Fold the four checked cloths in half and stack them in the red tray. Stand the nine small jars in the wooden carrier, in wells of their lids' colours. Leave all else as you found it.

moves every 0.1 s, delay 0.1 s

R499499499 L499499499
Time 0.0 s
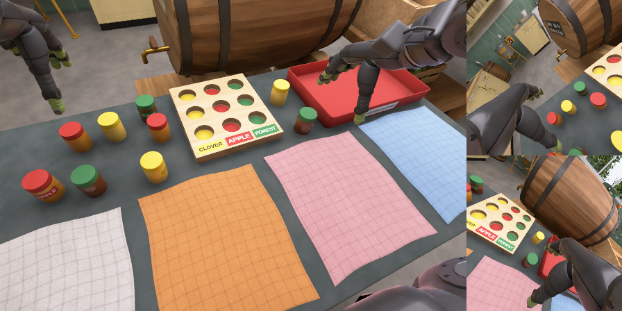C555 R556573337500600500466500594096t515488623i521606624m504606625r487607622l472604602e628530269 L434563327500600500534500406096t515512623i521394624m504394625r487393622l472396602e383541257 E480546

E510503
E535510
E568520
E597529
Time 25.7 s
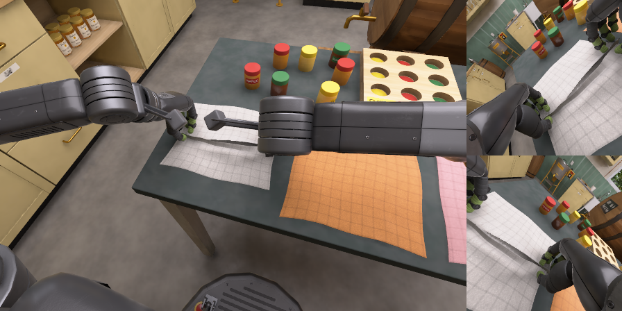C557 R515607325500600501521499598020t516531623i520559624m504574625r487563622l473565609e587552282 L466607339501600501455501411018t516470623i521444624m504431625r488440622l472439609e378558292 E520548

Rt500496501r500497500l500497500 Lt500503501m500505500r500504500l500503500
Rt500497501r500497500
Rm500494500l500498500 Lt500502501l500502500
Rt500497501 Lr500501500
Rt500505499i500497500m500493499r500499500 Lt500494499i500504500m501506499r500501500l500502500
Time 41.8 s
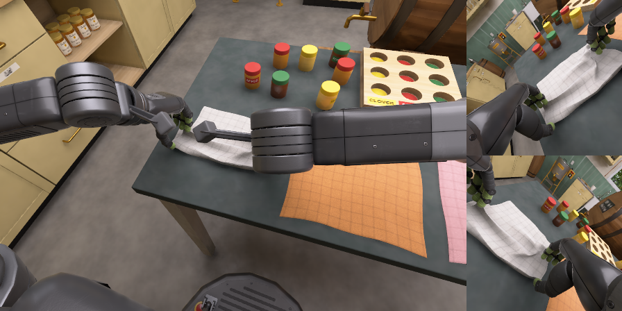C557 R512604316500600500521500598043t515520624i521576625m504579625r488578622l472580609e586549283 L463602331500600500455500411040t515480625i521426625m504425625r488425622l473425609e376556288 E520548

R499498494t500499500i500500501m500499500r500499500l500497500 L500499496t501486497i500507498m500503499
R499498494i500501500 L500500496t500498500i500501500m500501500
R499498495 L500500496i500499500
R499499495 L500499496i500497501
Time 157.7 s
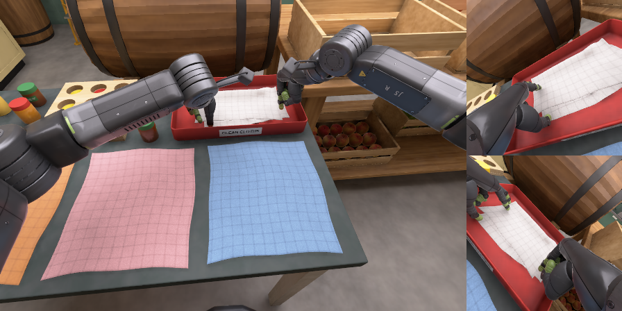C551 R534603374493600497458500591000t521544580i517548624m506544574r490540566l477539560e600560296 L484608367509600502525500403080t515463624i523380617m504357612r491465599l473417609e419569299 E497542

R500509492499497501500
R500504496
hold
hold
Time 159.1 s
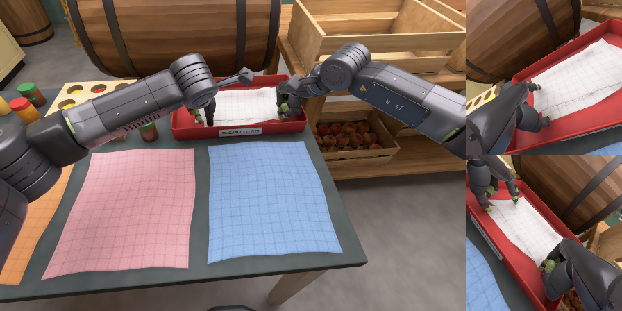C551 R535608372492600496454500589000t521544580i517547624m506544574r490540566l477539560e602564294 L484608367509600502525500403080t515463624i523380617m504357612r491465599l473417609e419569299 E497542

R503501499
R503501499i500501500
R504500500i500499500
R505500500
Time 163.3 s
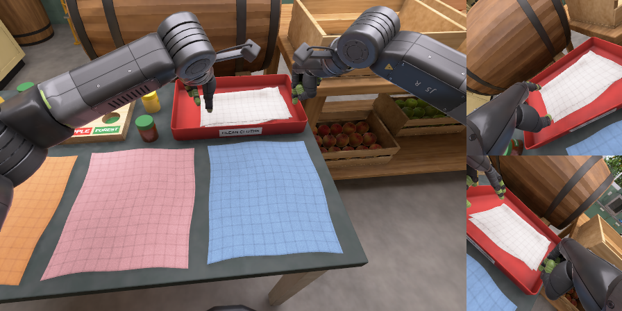C551 R540592369495600499470500596000t521544581i517550625m506544575r490540566l477539560e607556292 L485592363505600501513500401080t515463624i523380617m504357612r491465599l473417609e418561300 E497542

Rt495455541i503548500m498541547r498527550l499510539
Rt495450527i504535498m499554538r498554550l494542546
Rt497462507i504523495m500544517r498563528l493563528
Rt499481498m500523502r499542505l496554504
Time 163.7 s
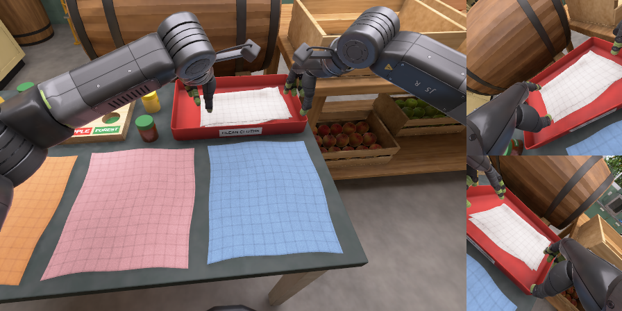C551 R540592369495600499470500596086t515496625i520600626m504594626r488588624l473576610e607556292 L485592363505600500513500401080t515463624i523380617m504357612r491465599l473417609e418561300 E497542

Rm500513499r500519498l500523495
Rl500510495
Rr500502499
Rm500501500l499506497
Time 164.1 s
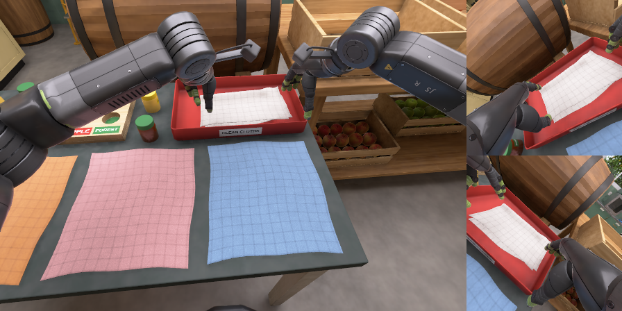C551 R540592369495600499470500596096t515488623i521606624m504606625r488606622l472603603e607556292 L485592363505600500513500401080t515463624i523380617m504357612r491465599l473417609e418561300 E497542

hold
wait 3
Rt500502501i500498501r500499500 L499499498t500504501i500504502m500505504r499497503l500498500
R500499494500501500500t500509501i500490501m500494500r500493500l500496502 L500499494500501500500t500533500i498530508m500551514r497459522l500493500
R500498488500502500500i500491501m500488500r500488500l501491504 L501499488t500535500i498527507m500548513r497450522l500491499
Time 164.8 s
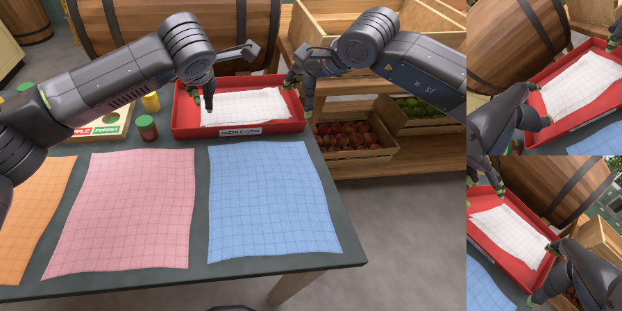C551 R540592369495600499470500596096t515489623i521605624m504606625r487606621l472604602e607556292 L485592363505600500513500401079t515466625i522383619m504361615r490463602l472416609e418561300 E497542

R501498481500503499500t500511501i500494500m500488500r500489500 L502498482500502501500m500532506r499458514
R502498475500504499500i500495500m500495500r500494500l500496502 L502498476500502501500m500510500r500481502l500496498
R503498468500506499500t500501501i500498500m500501500r500497500l500497502 L503498469500503501500r500488500
R503498463500507499500t500502501i500494501m500499500r500499500 L504499464499504501500
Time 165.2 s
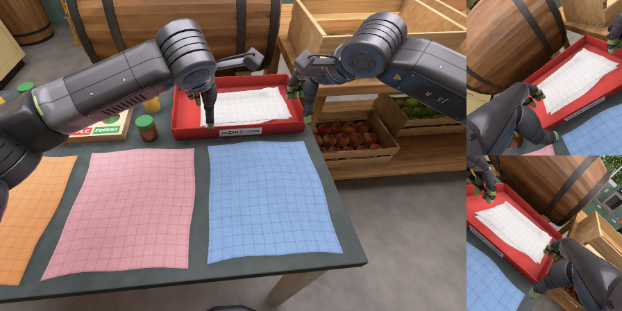C551 R541592361496600499475500597078t515502627i521594625m504595625r487594621l472596606e610556289 L486592355504600500510500400076t515498624i521408625m504406626r488414622l473408608e416561299 E497542

R503498461499507499500t500493498i500498500m500497500l500498501 L504498462499504501500e492500497
R503499461499507499500t500499499i500499500 L504499462499503501500e494499498
R503501460499506499500t500498499 L504501462499503501500e496501498
R503503460499504499500t500502499 L504503462e498504499
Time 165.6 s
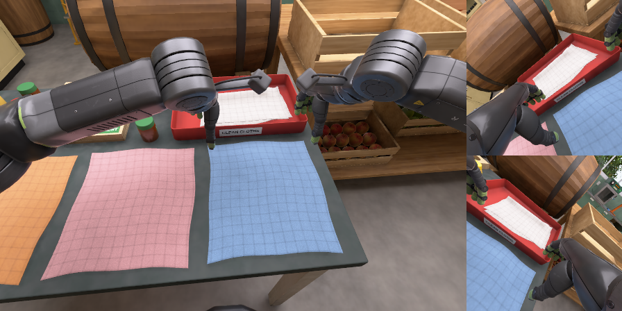C551 R543592346497600500485500599079t515498625i521592625m504593625r487593621l472594608e616555283 L488592341503600500505500400076t515499624i521408625m504408626r488407622l473410609e413562298 E497542

R503506461499502499500t500502499 L504506462500502500500e499506499
R503508462t500503500 L504509463e500505499
R503509462t500508501i500495500m500497500 L504510464e500496500
R502511463t500501500i500501500m499500500 L504511465499500500500e500487501
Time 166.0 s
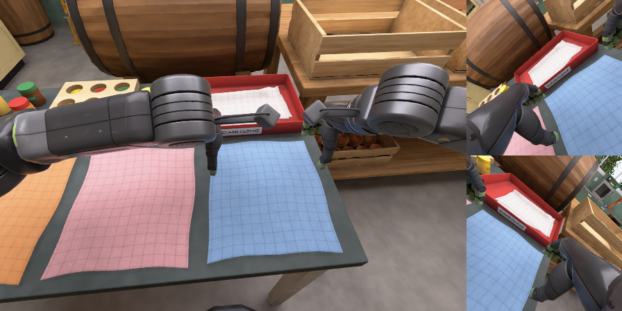C551 R544595330497600499488500599076t515501625i521592625m504592625r487593621l472594608e621556277 L490595326503600500503500400076t515499624i521408625m504408626r488407622l473410609e412564298 E497542

R501515468i500501500m500501500 L503514470e500487502
R501517475 L502517477e501496501
R500518485 L500519485
R500517491 L500518491
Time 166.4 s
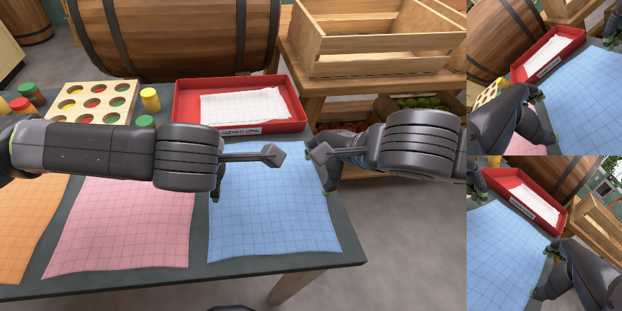C551 R545601319497600499488501599076t515501624i521592625m504592625r487593621l472594608e625558271 L491601315503600500503499400076t515499624i521408625m504408626r488407622l473410609e412560299 E497542

R499515495 L499514495
R500511497 L500510497
R499507498500501500500 L499506498
R499503499 L499504499
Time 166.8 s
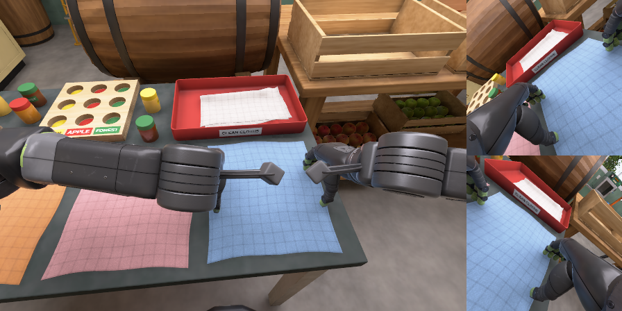C551 R545607317497600499488501599076t515501624i521592625m504593625r487593621l472594608e626560270 L492607314503600499503499400076t515499624i521408625m504408626r488407622l473410609e412564298 E497542

R499502499 L499503499
R499503499 L499503499
R500503499 L500503499
hold
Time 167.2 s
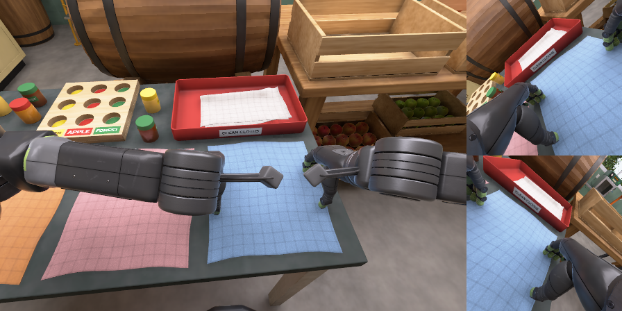C551 R545609317497600499489501599076t515501624i521592625m504592625r487593621l472594608e625561270 L491609313503600499503499400076t515499624i521408625m504408626r488407622l473410609e412565298 E497542

R499501499 L499501499
hold
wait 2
Rt500506500i500495500m500494500r500494500l500495502 Lt500494500i500507500m500505500r500505500l499505500
Rt500511500i500489500m500489500r500488500l500489502 Lt500488500i500513500m500511500r500511500l499510500
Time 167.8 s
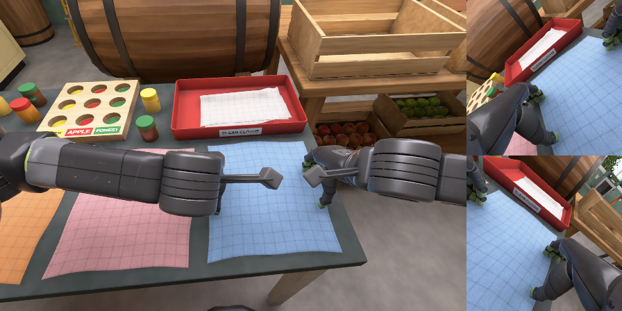C551 R545609317497600499489500599074t515502624i521591625m504592625r488592621l472593608e625561270 L491609314503600500503500400074t515498624i521409625m504408625r488408622l473410609e412565298 E497542

Rt500512500i500488500m500488500r500487500l500488501 Lt500488500i500513500m500512500r500512500
Rt500501500i500501500m500499500r500496500l500497500 Lt500496500i500506500m499500500r500506500l500504500
Rt501512499i500495500m500495500r500497500l500499499 Lt500497500i500503500m500497500r500505500
Rt501525496i500488498m500491499r500498500l500499500 Lt500497500
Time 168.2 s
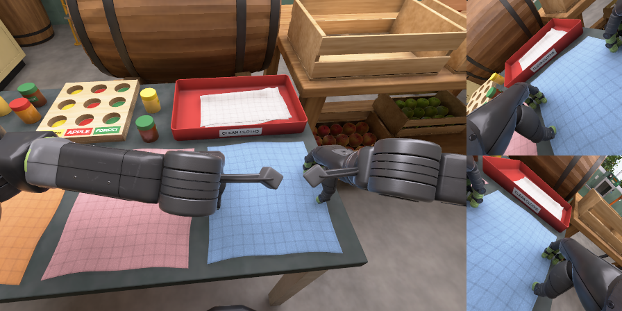C551 R545609317497600500489500599060t515511624i521584626m504588625r488581621l472583609e625561270 L491609314503600500503500400056t515488624i521421625m504412625r488419622l472419609e412565298 E497542

Rt502533493i500481498m500488499 Lt500501500i501500500m500501500r500502500
Rt502527492i500483497m500485498r500494500l500494500 Lt500489499i500506500m500505500r500501500l500501500
Rt499483503i500507501m500495501r500499500l500499500 Lt501477496i500513499m500509500r500501500
Rt498474506 Lt502467492i499518497m500512499r500502500l500502500
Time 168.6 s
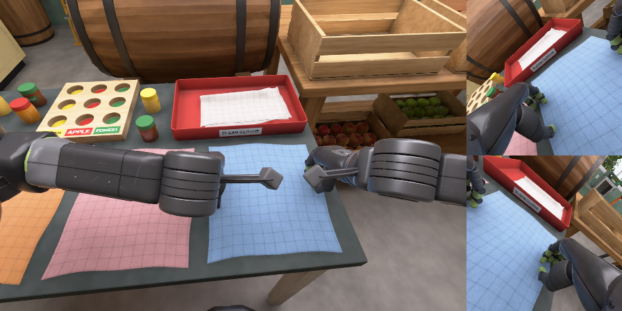C551 R545609317497600499488501599011t517544618i521564623m504576624r488577621l472578609e625561270 L491609314503600500503500400049t515482624i521425625m504411625r488422622l472420609e412565298 E497542

Rm500501502 Lt500507501i500495500m500508500l500501500
Ri500505501 Lt499519503m500508500r500499500l500499500
R499499499500500500500 L499499499500500500500m500506501r500499500
Rm500501501 Lm500507501
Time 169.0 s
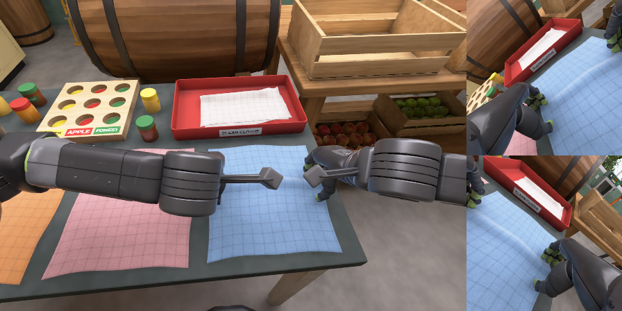C551 R545609317497600499489500599045t515517624i521578626m504576625r488578621l472580609e625561270 L491609314503600500503500400043t515479624i521425625m504419625r488422622l472420609e412565298 E497542

Ri500499500m500502501 Lm500506500
Lm500506499
hold
Rm500503501
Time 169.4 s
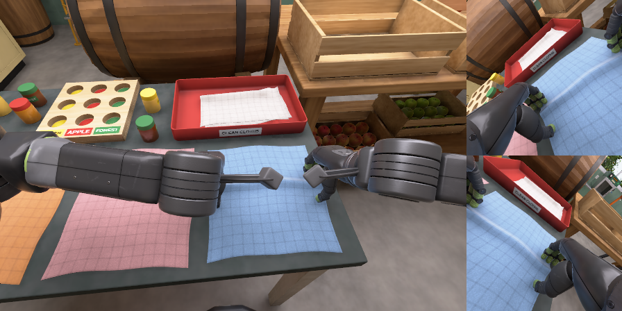C551 R545609317497600499489500599046t515516625i521578626m504576625r488578621l472580609e625561270 L491609314502600500503500400046t515484624i521423625m504424625r488422622l472420609e412565298 E497542

hold
Lm499501500
R499500500499500500500m500503501 L499500499499500500500
R500501500498500499500 L499500499498500499500m499500500
R500501499m500504501 L499501498m500499500
R500501497498500500500 L499501497
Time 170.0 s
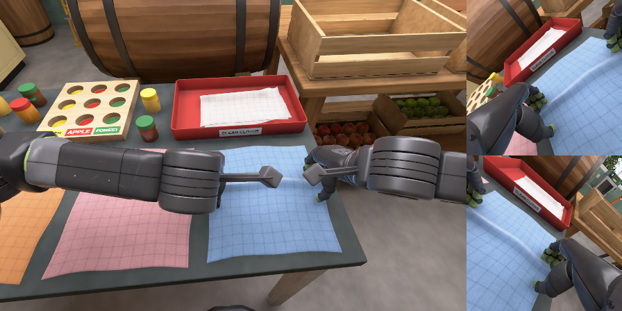C551 R545609317498600498488502599046t515516625i521578626m504576625r488578621l472580609e625561270 L491609314503600498503498400046t515484624i521423625m503424625r488422622l472420609e412566298 E497542

R500501495 L500501495499500500500
R500501494499500500500 L500501493m500499500
R500501493 L500501492
R500501493 L500501491m500502500
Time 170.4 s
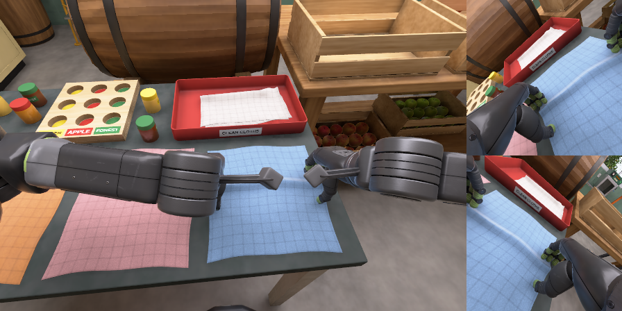C551 R545609316498600498488502599048t515516625i521578626m504581626r488578621l472580609e626561270 L492609312503600498503498400048t515484624i521422625m504419625r488422622l472420609e412566298 E497542

R500502493m499499500 L500501492
R500502493m499496500 L500501493m500505500
R500502494m500494500 L499501494
R500502495m500492500 L499501495m501506500
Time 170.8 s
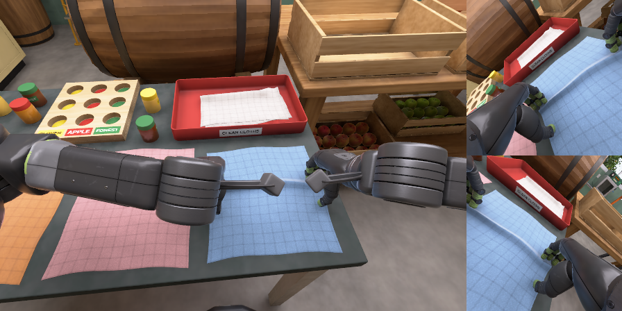C551 R546609314498600498488502599050t515516625i521578626m503585626r488578621l472580609e626561269 L492609310503600498503498400048t515484624i521422625m504420625r488422622l472420609e413566298 E497542

R500502495500500500500m500490499 L499501496500499500500m501506500
R500503496501500500500m500489499 L499502497501499500500
R500503496501500500500i500500499m500489498 L500502497502500500500m500506500
R500502497501500500500m500491499 L500502497502500500500
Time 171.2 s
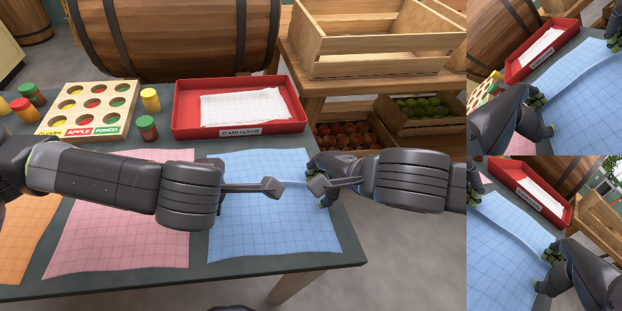C551 R546609314498600500488500599048t515516625i521578626m504580626r488578621l472580609e626561268 L492609310503600500503500400047t515484624i521422625m505421625r488422622l472420609e413566298 E497542

Rm500492499
Rm500499500
Rt500498500m500504500
Ri500500501m500505501
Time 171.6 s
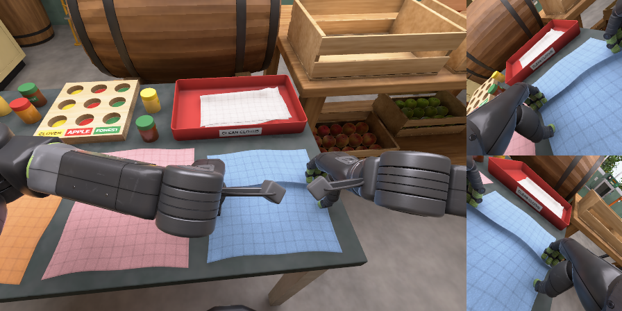C551 R546609314497600500488499599042t515517624i521578625m504573625r488578621l472580609e627561268 L492609310503600502503502400046t515484624i521422625m504423626r488422622l472420609e413567298 E497542

Rm500504501
Rt500497500m500503500 Lm499503500
Rm500504501 L499501498t501501501
R499499499 L499499498
R499497499 L499497498499500500500m500502500
R499495499499500500500t499497501m501503501 L499496499499500500500
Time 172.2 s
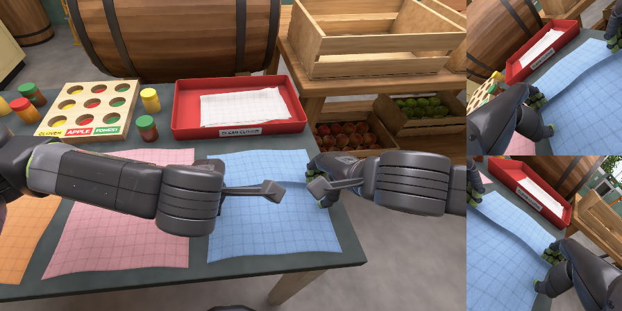C551 R546609313498600500488499599046t515516624i521578626m504577625r488578621l472580609e627561268 L492609309503600501503501400045t515484625i521422625m503425626r488422622l472420609e413566298 E497542

R499494499t500499501 L499495500499500500500m500499500
Rt500501500m500500499 Lm500498500
L499498499t499499499m500497499
Rm499499500
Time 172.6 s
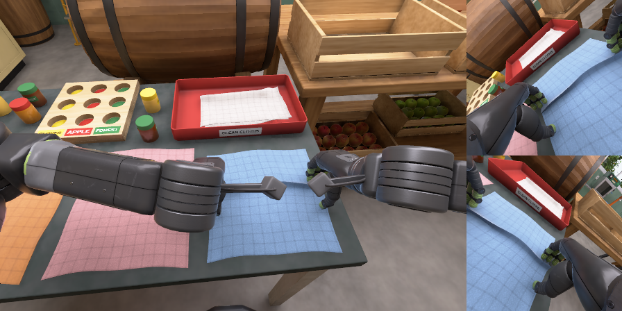C551 R546608313497600499488500599049t515514625i521578626m505579626r488578621l472580609e626561268 L492608309503600500503500400047t516485625i521422625m504424626r488422622l472420609e413566298 E497542

Lm500499500
R499499500t500498500i500503499m500502500r500503500l500503500 Lt500503500i500498500m500497500r500497500l500498500
R499499502t500492500i500508500m500508500r500508500l500508500 L499499502t500508500i500492500m500492500r500492500l500492500
R499499505t500487500i500513500m500513500r500513500l500512499 L499499505t500513500i500487500m500487500r500487500l501490499
R499499508i500511500r500511500 L499499509t500512500i500489500m500489500r500489500l501492499
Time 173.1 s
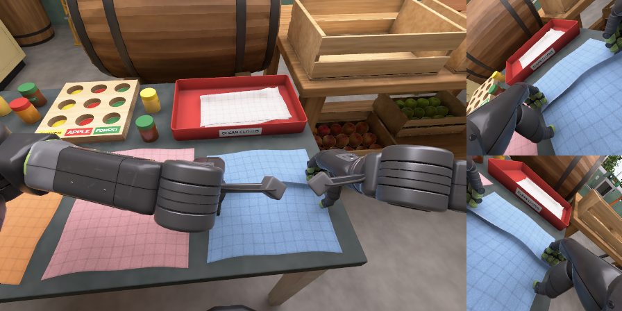C551 R546608314497600499488500599057t515511624i521583626m504583625r487583622l472587609e626561268 L492608310503600500503500400056t515489624i521417625m504417625r488417622l472414609e413566298 E497542

R499499511 L499499512
R499499513l500502499 L498499514l500497499
R499498513t500499500 L498499514
R499498512 L499499512e497495500
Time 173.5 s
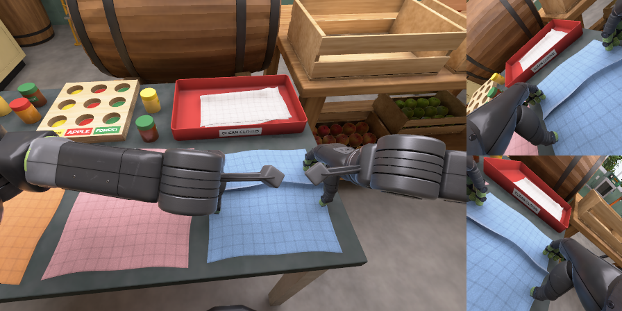C551 R545608318497600499488501599074t515502624i521592625m504591625r487592621l472593608e625561270 L491608314503600500503500400075t515498624i521409625m504408625r488408622l473408608e412566298 E497542

R498498509 L499498509
R498499507 L499498507
R499499505 L499499505
R500500502 L499501502
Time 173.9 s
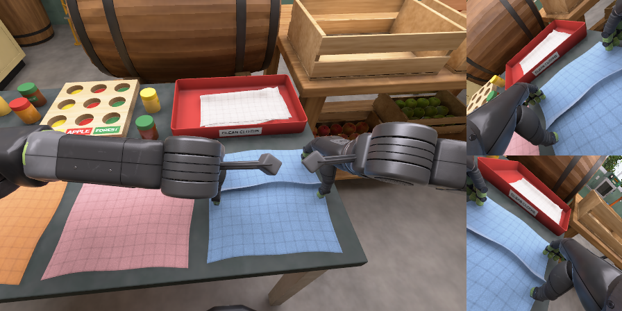C551 R545607322497600499488500599075t515502624i521592625m504591625r487592621l472594607e624561272 L491607319503600500503500400075t515499624i521409625m504408625r488408622l473408608e411564298 E497542

R500502500 L499502500
R499503499 L499503499
R499503499 L499503499
R499503499501500500500 L499503499
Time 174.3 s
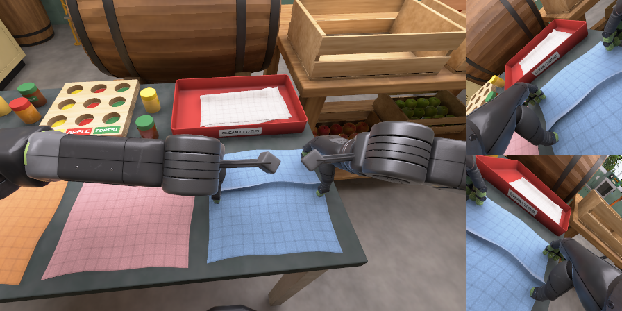C551 R545608323497600499488500599075t515502624i521592625m504591625r487592621l472594607e624561272 L491608319503600500503500400075t515499624i521409625m504408625r488408622l473408608e411564298 E497542

L500502499501500500500
hold
R499501499
Rm501501500 L499501499
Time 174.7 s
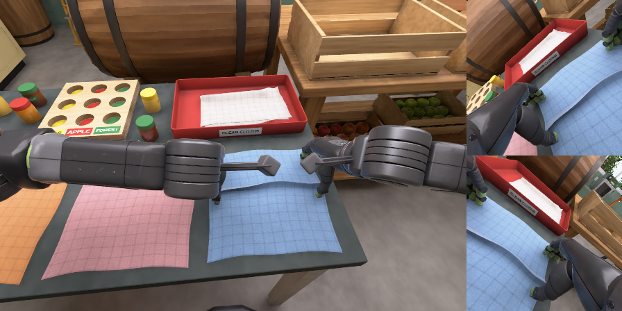C551 R545609324497600501488499599074t515502624i521592625m504591625r487592621l472594607e624562272 L491609320503600501503501400075t515499624i521409625m504409625r488408622l473408608e412565298 E497542

Lt501499500m501499501
hold
R499501499t500495500i500505500m501507500r500505500l500504499 Lt501503500i500495500m501495501r500496500l499495498
R499501500t500488499i500510500m501514500r500511500l500508497 L500501500t501510500i500490500m501488500r500490500l500493497
R499501501t501482497i500513499m501520500r500514500l500510495 L500501502t501516498i500489500m501480500r500490500l500492496
R499501502t501482495m500519499 L500501504t500516496m500478499r500492500l500492496
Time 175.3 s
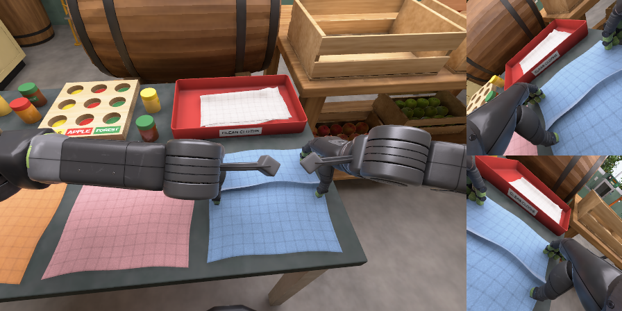C551 R545609324497600500488499599082t515499625i521597625m505596625r487597622l472598606e624562272 L491609320503600501503501400081t515502624i521403625m504408625r488403622l472404607e412565298 E497542

R499501504t500491497m500517498r500504500 L499501505t500511495i500496499m500481498r500494500
R499501506t499500500m499510498 L499501507t499501499i500498499m500488497
R499500505t499504502m499504499 L498500506t499497502m500494499
R499499504t500504502m499501500 L499500505t501496503i500497499m499498500
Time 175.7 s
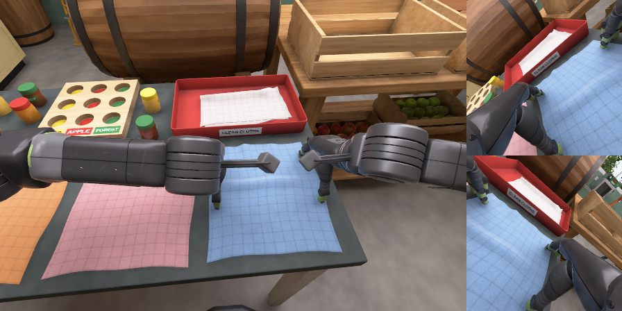C551 R545610325497600500488499599096t515483621i521606624m505614624r487607622l472603603e624562272 L491610322503600501503501400096t516517620i521397625m505386624r487394622l472396603e411565298 E497542

R499499504m499499500 L499500504t500497502i500494498m499507502
Rm499497501 L499500504i500492497m499510501
R499500502m500496501
Rm500497501 Lm500508501
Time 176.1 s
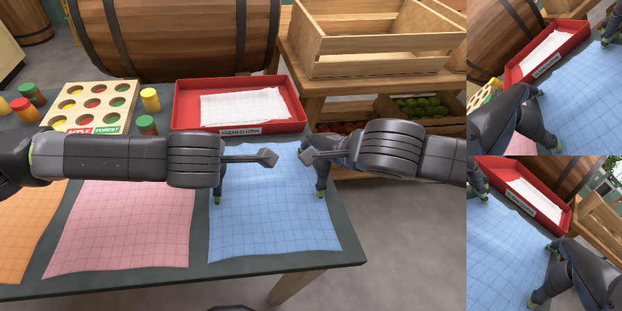C551 R545609327497600500488499599096t515487623i521606624m504612624r487607622l472603603e623562273 L491610324503600501503501400096t515513623i521396625m504388624r487393622l472396602e411565298 E497542

Rm500497500 Li500498499m500507501
Rm500497500 Li500499499m500507501
Rm500496501 Lm500507501
hold
Rt500501500m500495501 Li501496499m500506502
Rm500494501 Li501495498m500506502
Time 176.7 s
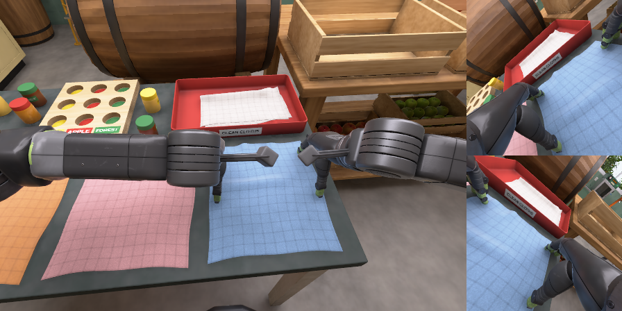C551 R545609327497600501488499599096t515487623i521606624m504610625r487607622l472603603e623562273 L491609324503600501503501400096t515513623i521398625m504393624r487393622l472396602e411565297 E497542

hold
Rm499494501 Li500498499
hold
Rm500493501
Rm500493502
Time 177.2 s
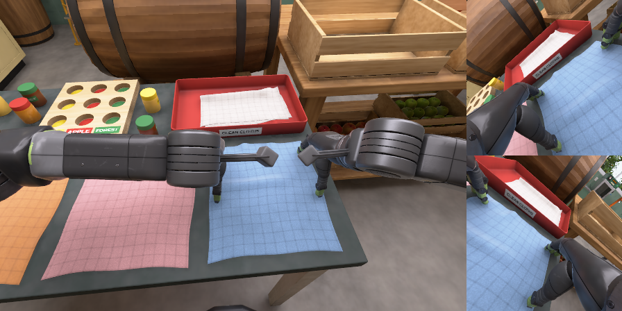C551 R545609327497600501488499599096t515488623i521606624m504607625r487607622l472603603e623562273 L491609324503600501503501400096t515512623i521398625m504393625r487393622l472396602e411565297 E497542

hold
hold
Rm500493501
hold
Lm499506501
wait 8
Lm500506501
hold
hold
hold
hold
hold
hold
R499498498 L499499498
R499496498 L499496498
R499495498 L499495498m500506501
R500494499499500500500m501499501 L499494499499500500500m500502501
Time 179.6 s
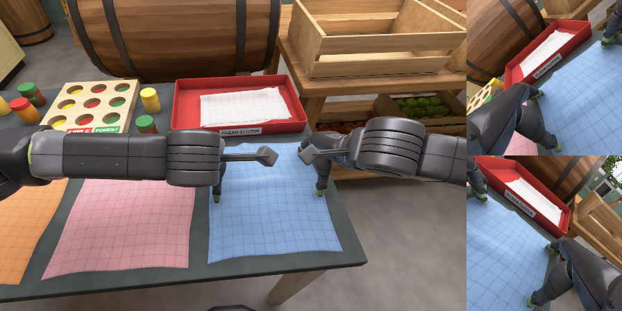C551 R545609327497600500488499599096t515488623i521606624m504603626r487607622l472603603e623562273 L491609324503600501503501400096t515512623i521398625m504397626r487393622l472396602e411565297 E497542

Rm500504500 Lm500496500
Rm500505499 Lm500495499
L500499499m500495499
Rm500502499
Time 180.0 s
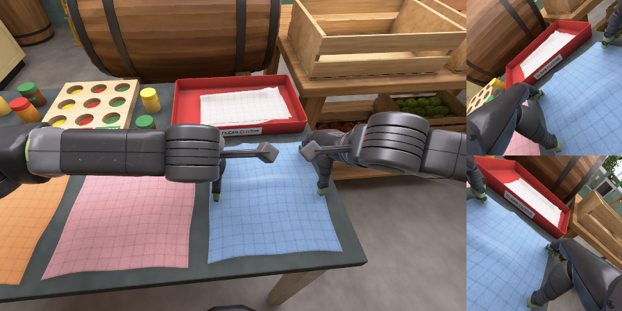C551 R545608327497600499488500599096t515488623i521606624m504605626r487607622l472603603e623561273 L491608324502600500503500400096t515512623i521398625m504395626r487393622l472396602e411564298 E497542

hold
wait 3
R499499498t500509502i500497501m500496500r500497500l500497502 L499499498t500492502i500501500m500503500r500503500l500502501
R499498497t500515501i500491501m500491500r500491500l500493504 L499499497t500487502i500506500m500509500r500509500l500506503
R499498496t500516501i500487501m500488500r500488500l500490505 L499499496t500485501i500508500m500512500r500511500l500508504
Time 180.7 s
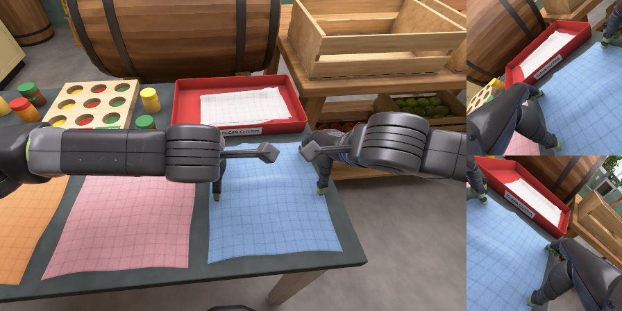C551 R545608327497600499488500599091t515496624i521602625m504602625r487603622l472600605e623561273 L491608323502600500503500400091t515505625i521402627m504397626r488397622l472399604e411564298 E497542

R499498495t500512500i500488500m500488500r500489500l500490504 L499499495t500489500i500507499m500511500r500511500
R499499494t500512500i500489500m500488500r500488500l501490503 L499499494t500492499i500508499m500511500r500511500l500505502
R500499493t500514500i500488500m500488500r500488500l501489501 L500499493t500490500i500510500m500511500r500511500l500507503
R500499493t500513500i500488500m500488500r500488500l500487500 L500499492t500487500i500511500m500512500r500511500l500512502
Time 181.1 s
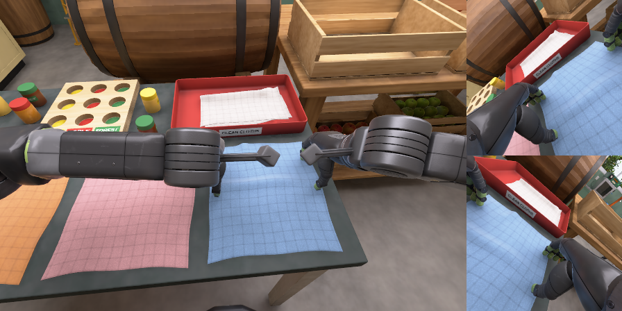C551 R545607325497600500488500599062t515510624i521588625m504588625r487589622l473588609e624561272 L491608322503600500503500400067t515493624i521411626m504410626r488410622l472406607e411564298 E497542

R500498493t500504500i500488500m500488500r500488500l500490500 L500498492t500488500i500511500m500512500r500511500l500516502
R499498493t500502500i500495500m500494500r500494500l500495500 L499498492i500510500m500511500r500511500l500512500
R499498493t500502500i500495500m500495500r500495500l500498500 L499499492t500495499i500504499m500503499r500507500l500506500
R499499493m500497500r500497500 L500499492t500501500i500502500m500502500r500502500l500501500
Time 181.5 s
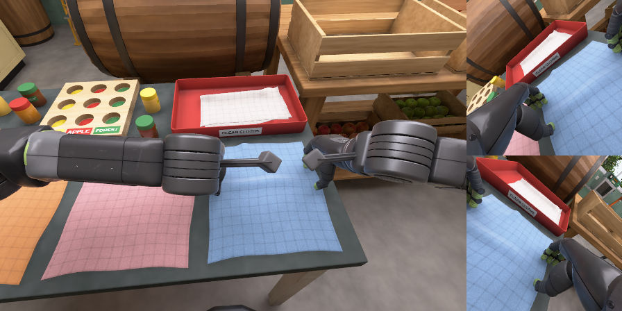C551 R545607323497600500488500599042t515518624i521575626m504576625r487577622l473576609e624561271 L491607319503600500503500400040t515480624i521425626m504425626r488424622l472422609e412565298 E497542

R500499493t500505499i500495499r500497500 L500499492t500499500i500503500m500502500r500502500l500502500
R500499492t500501500i500499500 L500498492t501487498i500509499m500506499e500497501
R499498492 L499498492499500500500t500497500i500502500m500501500
R499498493 L499498493t500502500m501500500
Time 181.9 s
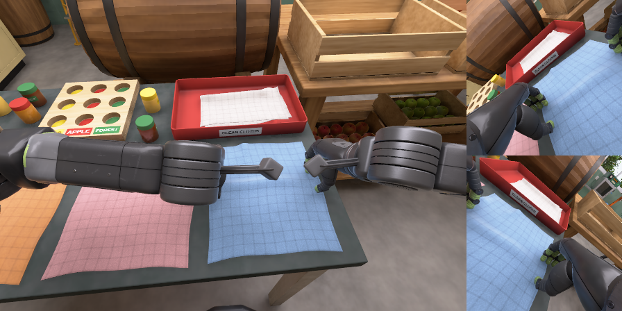C551 R545607320497600500488500599036t515522624i521572625m504573625r488574622l473576609e625561270 L492607316503600500503500400029t516473624i521431625m504428625r488427622l472424609e412565298 E497542

R499498495 L499500494m500499501
R499499495 L500500495i500498500
R499499496 L500499495
R500499496 L499499496
